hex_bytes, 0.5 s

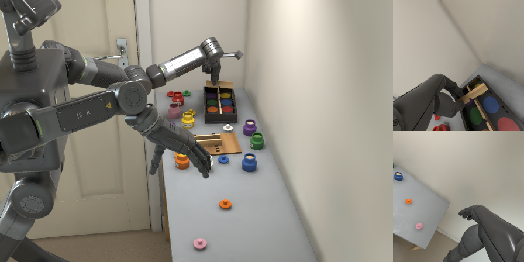R -46 691 939, 0 100 0, 100 0 7, 96, tips 15 -12 123, 21 106 124, 4 106 125, -13 107 122, -28 104 102. L 66 929 1855, -3 100 7, -5 7 -100, 1, tips 15 -39 124, 24 -55 126, 7 -56 125, -10 -43 56, -22 -42 51. Base. Camera 1030, 0 53 85, 100 1 0

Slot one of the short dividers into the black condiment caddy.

8018048018008008000008008008008008008008008008008008008008008008008057C78CA7FC7EF76AFFF800800800800800800800800800800800800800800800800800800
